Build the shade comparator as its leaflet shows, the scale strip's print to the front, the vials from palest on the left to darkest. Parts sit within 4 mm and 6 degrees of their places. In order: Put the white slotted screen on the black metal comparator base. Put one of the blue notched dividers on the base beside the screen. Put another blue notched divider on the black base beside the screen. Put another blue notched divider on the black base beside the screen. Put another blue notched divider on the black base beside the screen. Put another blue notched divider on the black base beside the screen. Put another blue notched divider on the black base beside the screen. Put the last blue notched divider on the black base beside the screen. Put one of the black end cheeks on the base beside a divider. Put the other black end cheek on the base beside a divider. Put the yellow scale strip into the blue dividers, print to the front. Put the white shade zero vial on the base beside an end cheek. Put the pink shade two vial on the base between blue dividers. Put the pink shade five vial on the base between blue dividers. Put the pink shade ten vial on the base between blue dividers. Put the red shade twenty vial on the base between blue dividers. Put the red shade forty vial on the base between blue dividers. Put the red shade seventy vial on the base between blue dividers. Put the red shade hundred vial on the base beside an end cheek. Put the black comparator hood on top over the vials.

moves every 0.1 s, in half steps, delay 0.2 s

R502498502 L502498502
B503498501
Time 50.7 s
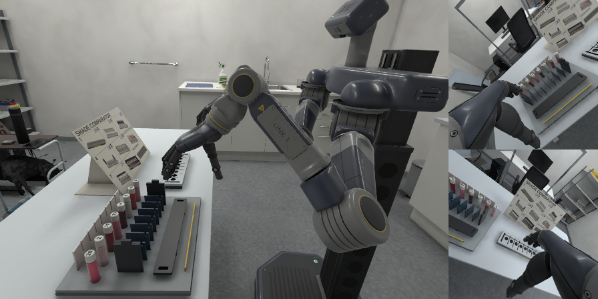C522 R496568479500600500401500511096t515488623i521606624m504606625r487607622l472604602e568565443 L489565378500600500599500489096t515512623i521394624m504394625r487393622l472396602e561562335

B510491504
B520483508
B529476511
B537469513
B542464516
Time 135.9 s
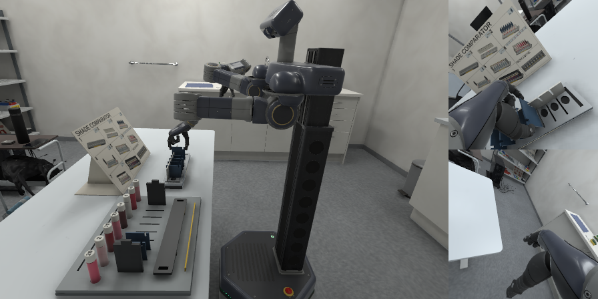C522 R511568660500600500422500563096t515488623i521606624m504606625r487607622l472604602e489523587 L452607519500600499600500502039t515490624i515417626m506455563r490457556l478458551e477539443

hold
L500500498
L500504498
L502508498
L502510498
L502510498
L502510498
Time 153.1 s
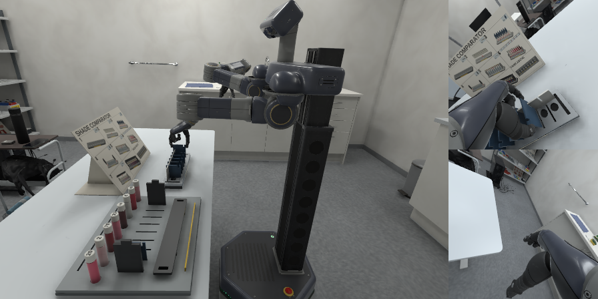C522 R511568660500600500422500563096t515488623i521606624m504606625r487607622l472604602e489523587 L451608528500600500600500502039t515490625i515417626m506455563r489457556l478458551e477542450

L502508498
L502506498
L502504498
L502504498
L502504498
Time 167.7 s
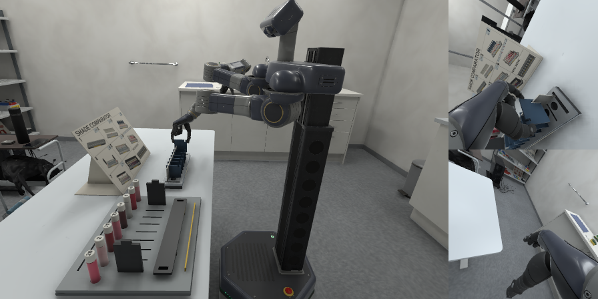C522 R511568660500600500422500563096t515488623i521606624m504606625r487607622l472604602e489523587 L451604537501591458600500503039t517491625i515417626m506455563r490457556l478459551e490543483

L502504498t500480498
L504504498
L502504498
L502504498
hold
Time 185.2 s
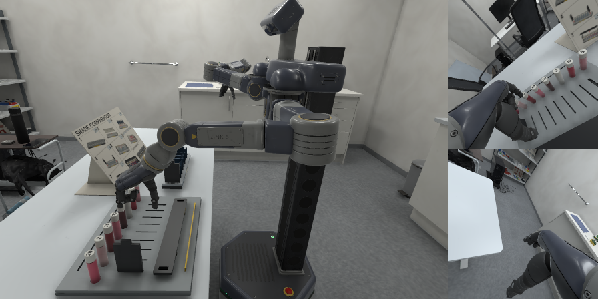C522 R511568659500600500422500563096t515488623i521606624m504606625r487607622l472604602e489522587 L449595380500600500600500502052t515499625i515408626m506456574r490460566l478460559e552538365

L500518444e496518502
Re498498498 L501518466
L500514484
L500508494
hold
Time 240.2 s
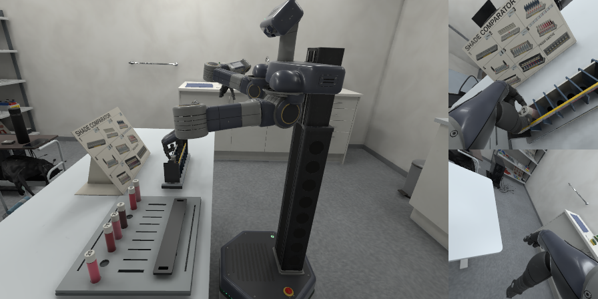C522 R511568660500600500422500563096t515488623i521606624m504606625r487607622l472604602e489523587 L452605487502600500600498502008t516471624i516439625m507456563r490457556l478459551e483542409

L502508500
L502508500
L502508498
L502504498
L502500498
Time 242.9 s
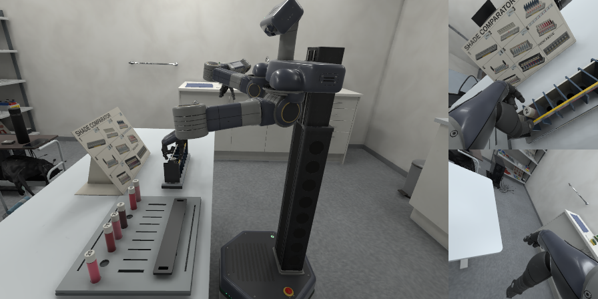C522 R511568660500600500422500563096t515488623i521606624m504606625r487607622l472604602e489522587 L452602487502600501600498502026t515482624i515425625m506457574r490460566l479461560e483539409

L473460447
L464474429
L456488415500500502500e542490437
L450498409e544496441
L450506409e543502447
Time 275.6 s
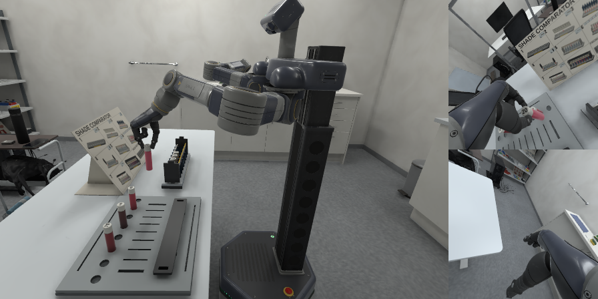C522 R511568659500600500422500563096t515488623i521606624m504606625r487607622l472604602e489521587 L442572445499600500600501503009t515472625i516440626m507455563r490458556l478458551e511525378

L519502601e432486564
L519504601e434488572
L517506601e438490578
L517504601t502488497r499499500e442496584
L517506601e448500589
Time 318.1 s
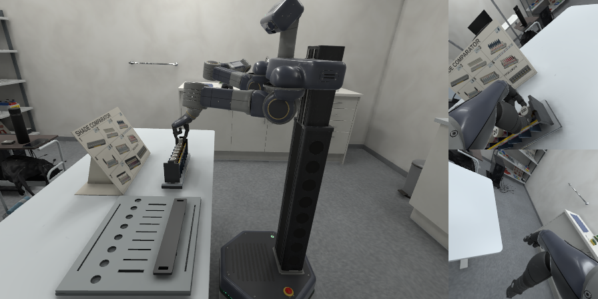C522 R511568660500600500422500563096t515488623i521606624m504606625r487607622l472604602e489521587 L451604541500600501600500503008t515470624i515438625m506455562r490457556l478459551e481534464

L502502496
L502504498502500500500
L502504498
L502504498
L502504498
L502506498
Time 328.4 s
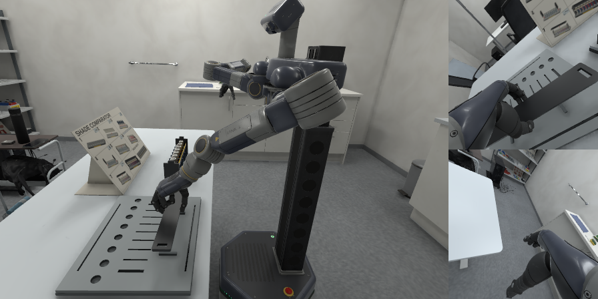C522 R511568659500600500422500563096t515488623i521606624m504606625r487607622l472604602e489521587 L467606409500600500600500503043t515483624i524426625m506425625r491459557l479460552e548516368

L487458594
L487466598r500498499l500499499
L487474602e399524521
L485478604e391536531
L487482604e387526547
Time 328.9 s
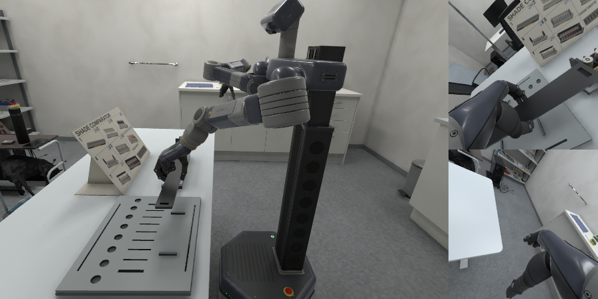C522 R511568659500600500422500563096t515488623i521606624m504606625r487607622l472604602e489521587 L463595435500600500600500503043t515483624i524426625m506425625r490457556l478458551e529521370

L487486604e386512565
L487488604e392504579
L487490604e402508587
L487492604e414508590
L487494604e423510600
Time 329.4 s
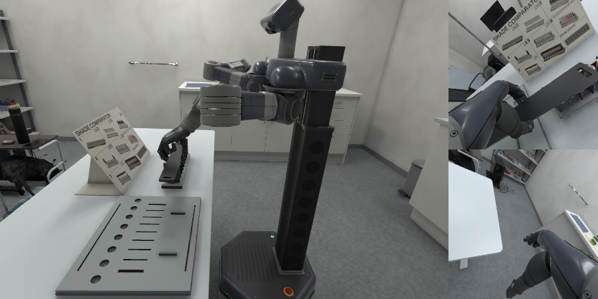C522 R511568660500600500422500563096t515488623i521606624m504606625r487607622l472604602e489521587 L459592464500600500600500503043t515483624i524426625m506425625r490457556l478458551e498525388

L487496604e435508602
L487500604e445510603
L487504600e457510601
L487506596e467514597
L490512582e478518583
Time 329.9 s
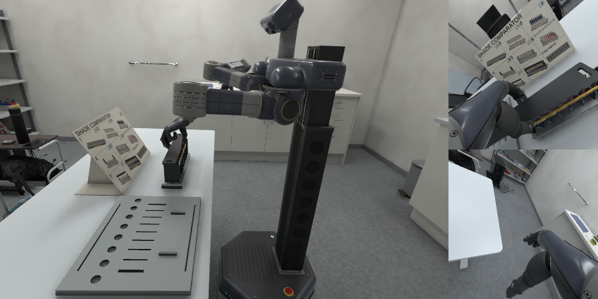C522 R511568660500600500422500563096t515488623i521606624m504606625r487607622l472604602e489521587 L454592494500600500600500503043t515483624i524426625m506425625r490457556l478458551e481528416

L492514564e486518564
L497516540e493514542
L499516520
L500510506
hold
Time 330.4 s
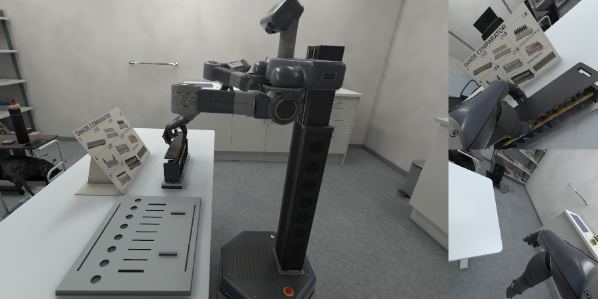C522 R511568660500600500422500563096t515488623i521606624m504606625r487607622l472604602e489521587 L452597510500600500600500502043t515483624i524426625m506425625r490457556l478458551e477532432

L502498498
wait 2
L502502498
L502506498498500500500
L502508496
L502508496
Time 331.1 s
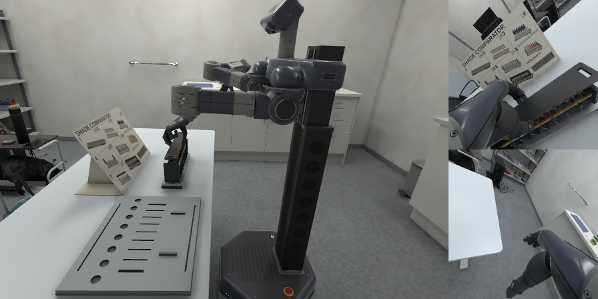C522 R511568660500600500422500563096t515488623i521606624m504606625r487607622l472604602e489521587 L452598510500600500600500502043t515483624i524426625m506425625r490457556l478458551e477533433

L502506498
L502502498
L502502498
L502504498
L502504498
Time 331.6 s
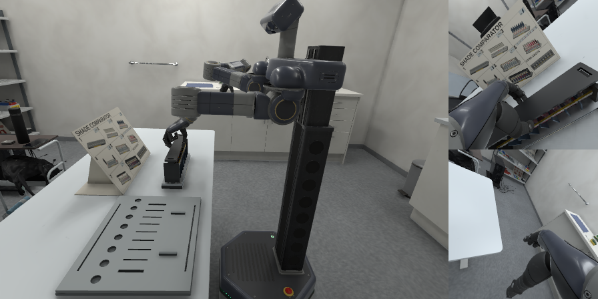C522 R511568660500600500422500563096t515488623i521606624m504606625r487607622l472604602e489521587 L452600510500600499600500502043t515483624i524426625m506425625r490457556l478458551e477534433

L502506498t503479496m499510497
L502508498
L502508500
L502506500
L502504498
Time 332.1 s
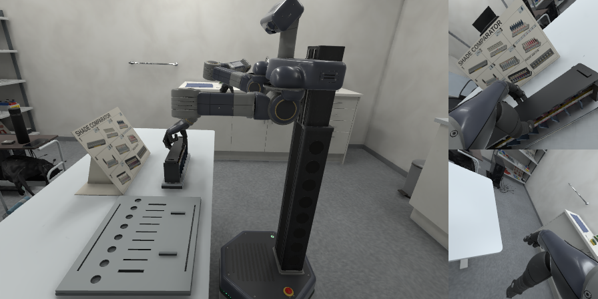C522 R511568660500600500422500563096t515488623i521606624m504606625r487607622l472604602e489521587 L452602510500600499600500502043t516483624i524426625m506426625r490457556l478458551e477535433

L502502498500498500500
L502498498500500500500
hold
hold
hold
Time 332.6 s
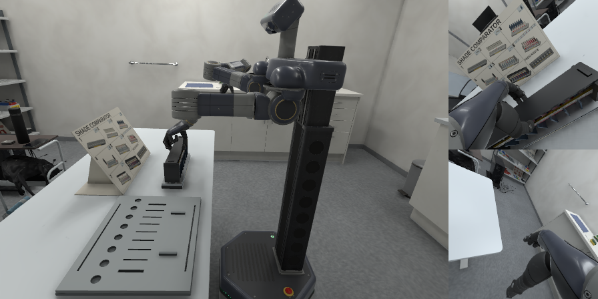C522 R511568660500600500422500563096t515488623i521606624m504606625r487607622l472604602e489521587 L452603510500600499600500502042t516483624i524426625m506426625r490457556l478458551e477535433

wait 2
Lt501482497i500509499m500508498
L502500498500498500500t500492499i500504500m500504499
Lt500501500i500499500m500499500
Lt500502500i499498500m500498500
Lt500503500i500497500m500497500
Lt500503500i500496500m500496500
Lt500509500i500490500m500490500r500502504l500501503
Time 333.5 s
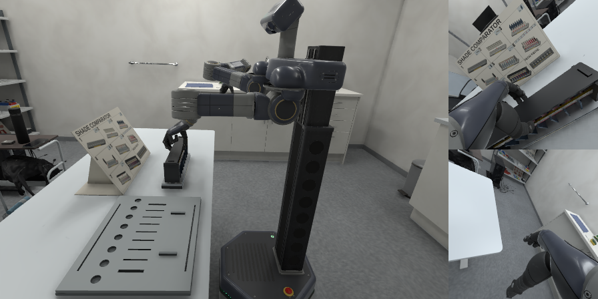C522 R511568660500600500422500563096t515488623i521606624m504606625r487607622l472604602e489521587 L452603510500600499600500503047t516486624i524424626m506424625r490457556l478458551e477536433

Lt500510500i500488500m500488500r500501504
Lr500502507l501502506
Ll500501503
Lr500500503l500500503
Lr500500502l500500502
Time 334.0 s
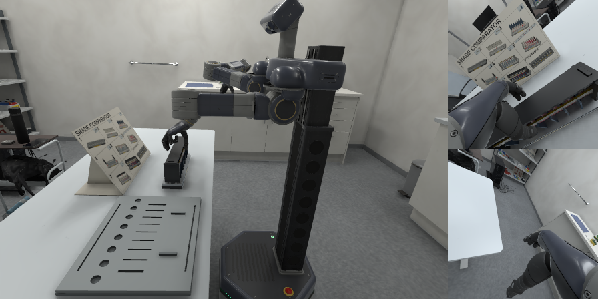C522 R511568660500600500422500563096t515488623i521606624m504606625r487607622l472604602e489521587 L452603510500600499600500503070t515496625i524411626m506411625r490459562l478460556e477536433

Lr500500502
L502486498
L502470498r500500502l501500501
L510454498
L522442499
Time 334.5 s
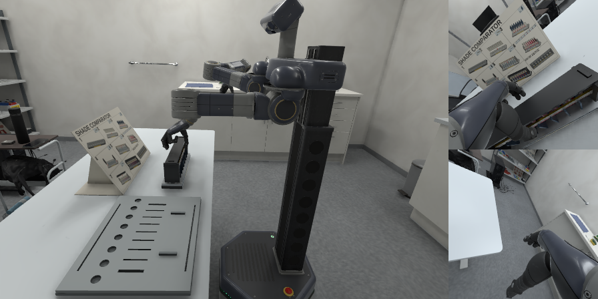C522 R511568660500600500422500563096t515488623i521606624m504606625r487607622l472604602e489521587 L452600510500600499600500503072t515497624i524410626m506410625r490459565l478460558e477534433

L542434499l500501501e502462502
L566436500e502462506
L574446500e502472512
L570458500e502478516
L558470500e502482516
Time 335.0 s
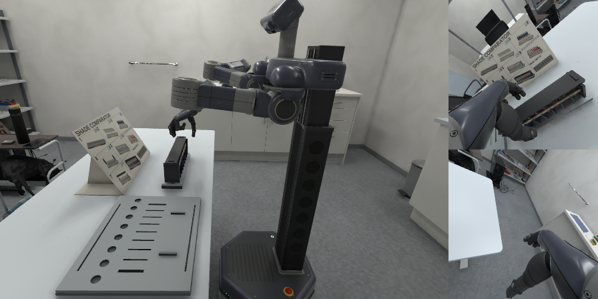C522 R511568660500600500422500563096t515488623i521606624m504606625r487607622l472604602e489521587 L465583510500600499600500503072t515497624i524410626m506410625r490459566l479461560e477526434

L544480499
L526488501
hold
L502498498
hold
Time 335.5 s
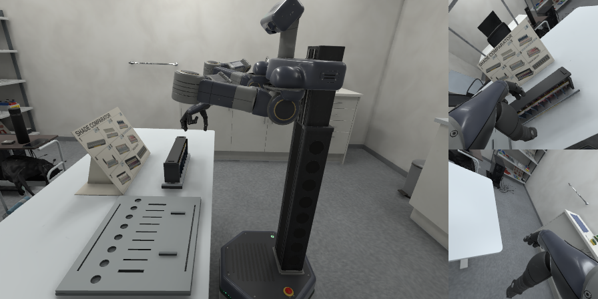C522 R511568660500600500422500563096t515488623i521606624m504606625r487607622l472604602e489521587 L474579511500600499600500503072t515497624i524410626m506410625r490459566l479461560e478523437

hold
hold
hold
hold
hold
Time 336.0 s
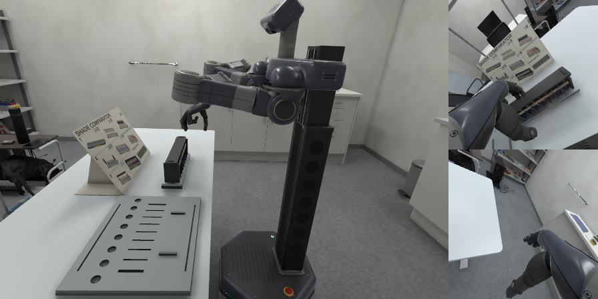C522 R511568660500600500422500563096t515488623i521606624m504606625r487607622l472604602e489521587 L474578510500600499600500503072t515497624i524410626m506410625r490459566l479461560e478523437

hold
hold
hold
hold
hold
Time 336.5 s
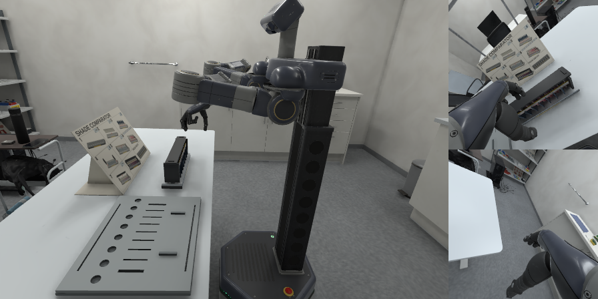C522 R511568660500600500422500563096t515488623i521606624m504606625r487607622l472604602e489521587 L474578510500600499600500503072t515497624i524410626m506410625r490459566l479461560e478523437

done
